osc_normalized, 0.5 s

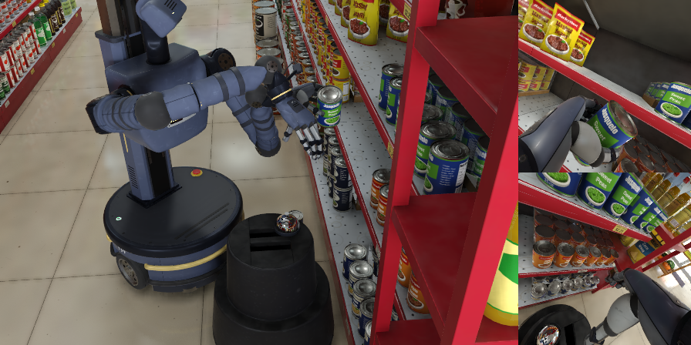R 604 28 735, 0 0 -100, 100 0 0, 96, tips 15 -12 123, 21 106 124, 4 106 125, -13 107 122, -28 104 102. L 523 255 739, 94 10 -32, 1 -96 -27, 68, tips 14 -9 124, 21 -92 126, 4 -92 125, -12 -92 121, -27 -89 109. Camera 1346 -924 1466, -57 60 -56, 74 67 -4

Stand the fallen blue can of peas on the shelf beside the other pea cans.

[0.000, 0.000, 0.000, 0.000, 0.000, 0.000, -1.00, 0.000, 0.000, 0.000, 0.000, 0.000, 0.000, 0.000, 0.000, 0.000, 0.000, 0.000, 0.000, 0.000, 0.000, 0.000, 0.092, -0.032, 0.715, -0.323, -0.307, -0.002, -0.11, 0.000, 0.000, 0.000, 0.000, 0.000, 0.000, 0.000, 0.000, 0.000, 0.000, 0.000, 0.000, 0.000, 0.000, 0.000]
